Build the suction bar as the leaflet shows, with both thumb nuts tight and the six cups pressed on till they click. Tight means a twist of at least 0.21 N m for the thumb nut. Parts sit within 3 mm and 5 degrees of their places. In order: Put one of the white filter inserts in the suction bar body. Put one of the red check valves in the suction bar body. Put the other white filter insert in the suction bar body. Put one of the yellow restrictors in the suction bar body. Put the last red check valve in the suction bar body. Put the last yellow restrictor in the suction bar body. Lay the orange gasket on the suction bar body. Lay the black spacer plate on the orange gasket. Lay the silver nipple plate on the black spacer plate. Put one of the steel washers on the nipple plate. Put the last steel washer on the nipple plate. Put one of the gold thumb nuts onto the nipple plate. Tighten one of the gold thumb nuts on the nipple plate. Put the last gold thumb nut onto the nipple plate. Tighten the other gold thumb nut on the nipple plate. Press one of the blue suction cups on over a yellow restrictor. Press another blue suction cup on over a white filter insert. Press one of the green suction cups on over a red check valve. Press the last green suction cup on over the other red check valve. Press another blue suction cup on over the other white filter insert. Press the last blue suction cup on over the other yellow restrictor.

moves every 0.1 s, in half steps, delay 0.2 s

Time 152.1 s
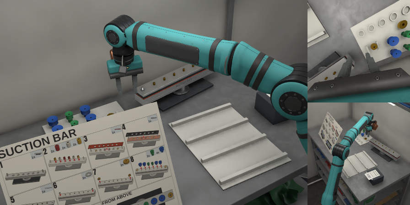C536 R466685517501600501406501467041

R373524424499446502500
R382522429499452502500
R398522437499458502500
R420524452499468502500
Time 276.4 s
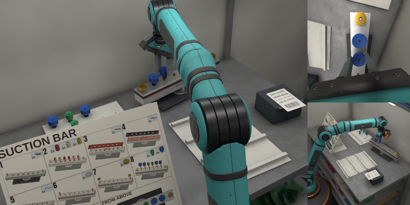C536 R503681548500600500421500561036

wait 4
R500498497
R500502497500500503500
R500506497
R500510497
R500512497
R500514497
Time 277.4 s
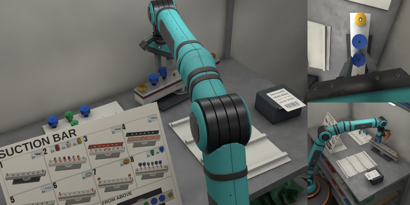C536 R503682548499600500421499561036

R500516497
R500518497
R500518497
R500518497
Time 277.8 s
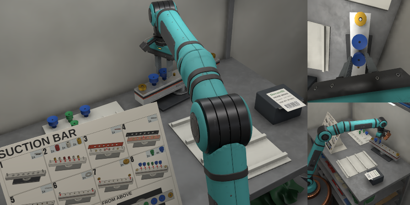C536 R503683548499600500421499561036

hold
hold
R500500497
R500492497
hold
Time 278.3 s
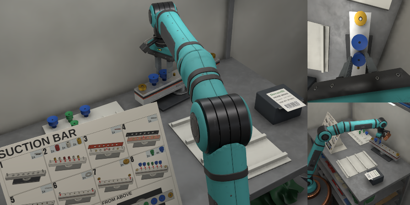C536 R503684548499600500421499561036

R500490497
hold
hold
R500494497502500499511
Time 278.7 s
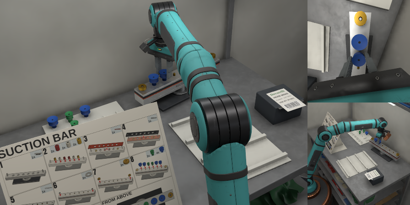C536 R503684548499600499421499561036

R500496497
hold
hold
hold
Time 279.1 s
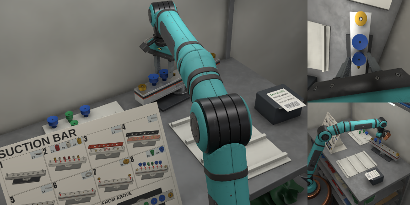C536 R503684548499600500421499561047

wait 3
R500466497
R495438494
R469424479
R435438461
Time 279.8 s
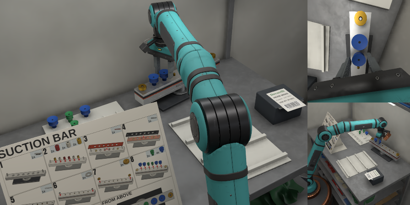C536 R503682548499600500421500561047

R399472441
R375504429500500500493
R364526421
R358532417
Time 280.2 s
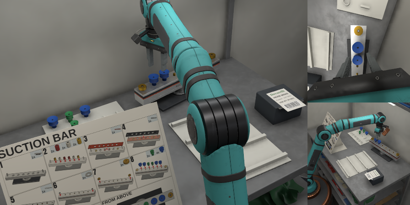C536 R492674542500600500421500561047

R358532417
R358534417
R358532417
R358532417
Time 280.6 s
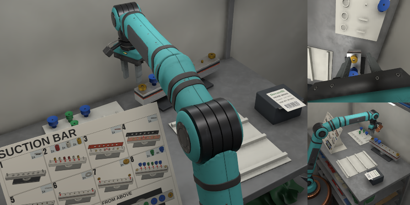C536 R469679529500600500421500561040

R358534417
R358534420500500500500
R361536420
R370538426
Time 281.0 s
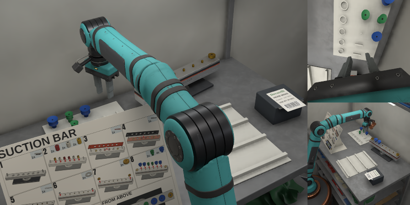C536 R446685516500600500421500561040

R406546444
R444554467
R479542486
R495524496
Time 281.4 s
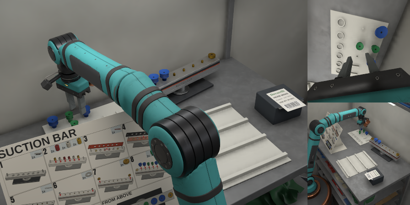C536 R426692505501600500421500561040

hold
hold
hold
hold
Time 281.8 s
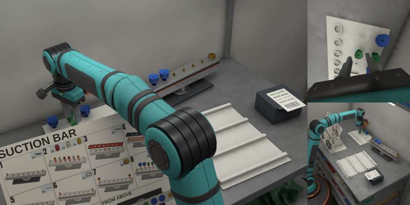C536 R424697504500600500421500561040

hold
R503498500
hold
hold
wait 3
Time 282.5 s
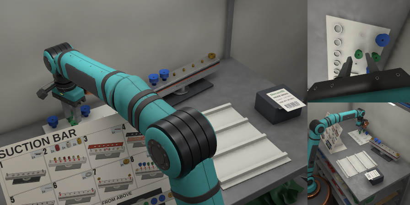C536 R425697504500600500421500561040

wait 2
R502516499
R502534499
R502548499
R502548499
R503532498
R502516499
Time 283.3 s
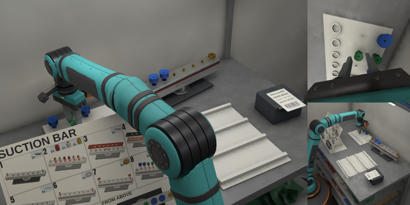C536 R425703504500600500421500561040

hold
hold
R500498497500500500460
hold
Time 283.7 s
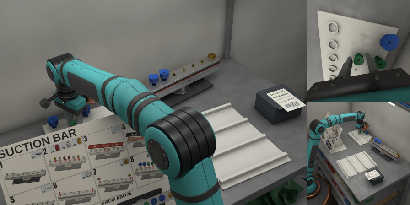C536 R425706504500600500421500561040

hold
hold
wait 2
R502468499
R503438500
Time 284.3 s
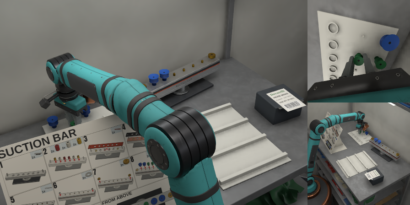C536 R425706504500600500421500561026

R515408506
R535400516
R570412535
R603430552
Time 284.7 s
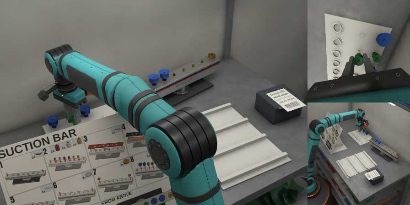C536 R426694505500600500421500561026

R624444563
R634452569
R635454570
R635456570
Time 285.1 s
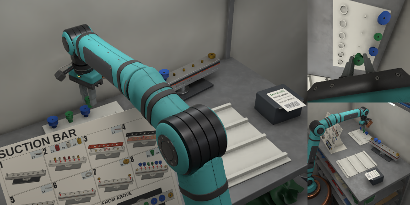C536 R444684515499600500421500561026

R635456570
R635456570
R635458570
R635462570
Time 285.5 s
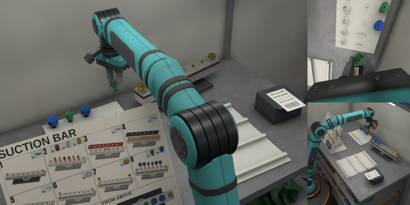C536 R467677527499600500421500561026

R634470573
R633478577
R632490583
R627502584
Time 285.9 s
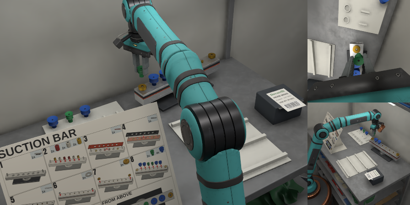C536 R489672539499600500421500561026

R617516577
R600528564
R564544541
R535554519
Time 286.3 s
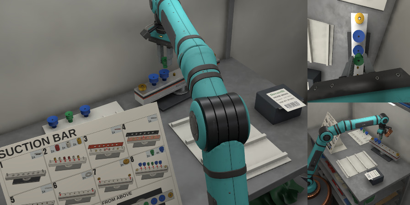C536 R509674553499600500421500561026

R510542503
hold
R500504497
hold
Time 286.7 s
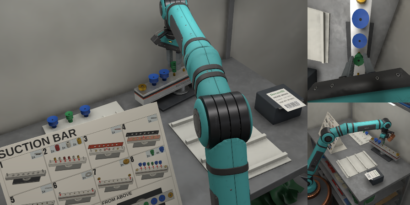C536 R513682555500600500421500561026

hold
hold
hold
R498496497
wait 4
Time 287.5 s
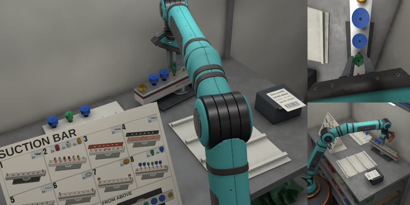C536 R513682555500600500421500561026

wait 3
R500498497502500499500
R502502499503500498500
R500506500505500496500
R500510500
R499510498
R500510497
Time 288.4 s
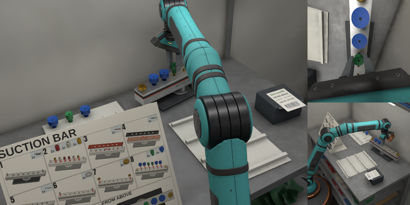C536 R513683556501600501421500561026

R500512497
R500514497
R500516497
R500518497
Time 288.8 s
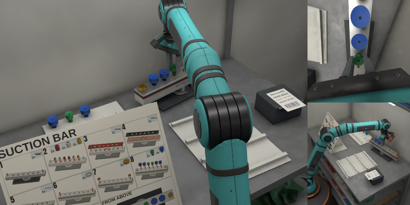C536 R513684556502600502421500561026

R500518497
hold
hold
R500500497
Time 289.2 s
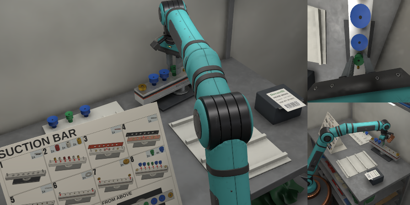C536 R513685556501600502421500561026

R500494497
R500492497
hold
hold
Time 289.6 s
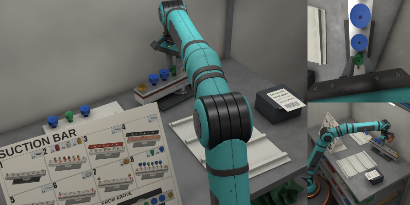C536 R513685556502600502421500561026

R500492497500500500511
R500494497
hold
hold
hold
